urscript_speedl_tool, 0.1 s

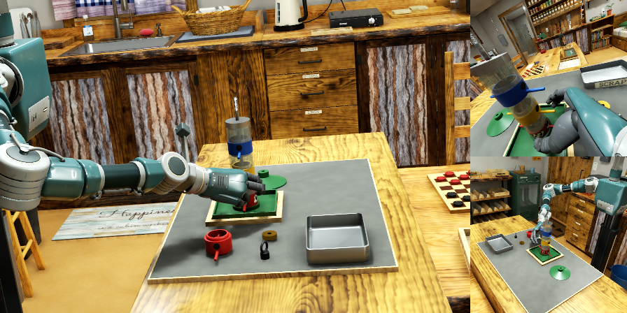R -47 562 1563, 19 57 80, 97 0 -23, 72, tips 15 3 124, 24 90 125, 6 90 125, -10 40 66, -21 39 59. Base. Camera 644, -3 30 95, 99 10 0

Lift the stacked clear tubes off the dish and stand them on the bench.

speedl(in_tool([0.053, 0.001, 0.079, 0.00, 0.00, 0.00]), a=5)
rq_move(68)
set_thumb([0.005, 0.016, 0.001])
set_index([0.000, -0.010, 0.001])
set_middle([-0.005, -0.014, 0.000])
set_ring([0.000, 0.000, 0.000])
set_little([0.000, 0.000, 0.000])
set_base([0.000, 0.000, 0.00])
